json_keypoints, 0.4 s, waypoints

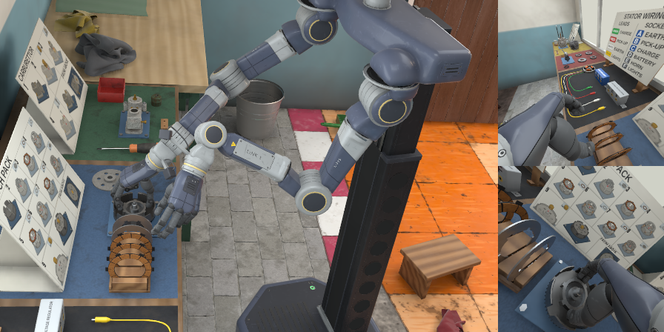R 619 -50 55, 0 0 -100, 99 -14 0, 61, tips 15 7 125, 23 84 125, 6 82 126, -10 43 56, -22 41 51. L 601 194 200, 49 -10 -87, -21 -98 0, 59, tips 15 -10 124, 24 -83 125, 6 -84 125, -10 -40 66, -22 -39 59. Base. Camera 852 1349 1233, -30 -75 -59, -95 30 10
{"right": {"points": [618.7, -49.8, 175.1, 579.0, -44.6, 55.0, 658.8, -55.6, 55.2], "thumb": [14.5, 7.3, 124.7], "index": [23.2, 83.9, 125.4], "middle": [6.0, 81.8, 125.7], "ring": [-10.0, 43.1, 55.8], "little": [-21.7, 41.5, 50.8]}, "left": {"points": [542.7, 206.4, 303.5, 593.3, 155.4, 199.7, 609.5, 232.4, 199.6], "thumb": [15.2, -10.1, 124.4], "index": [23.5, -83.4, 125.4], "middle": [5.9, -84.3, 125.1], "ring": [-9.6, -40.3, 66.2], "little": [-21.5, -38.9, 59.3]}, "base": [0.0, 0.0, 0.000]}

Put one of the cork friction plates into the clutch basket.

{"right": {"points": [619.6, -50.4, 212.2, 579.0, -45.0, 92.3, 659.5, -56.0, 92.0], "thumb": [14.5, 8.5, 124.7], "index": [23.2, 83.8, 125.4], "middle": [6.0, 85.8, 125.7], "ring": [-10.0, 39.9, 61.1], "little": [-21.7, 40.5, 53.8]}, "left": {"points": [542.7, 206.3, 303.5, 593.3, 155.2, 199.6, 609.5, 232.6, 199.5], "thumb": [15.3, -10.4, 124.5], "index": [23.3, -83.5, 125.4], "middle": [5.9, -84.5, 125.1], "ring": [-9.6, -40.3, 66.3], "little": [-21.2, -38.9, 60.2]}, "base": [0.1, 0.0, 0.000]}
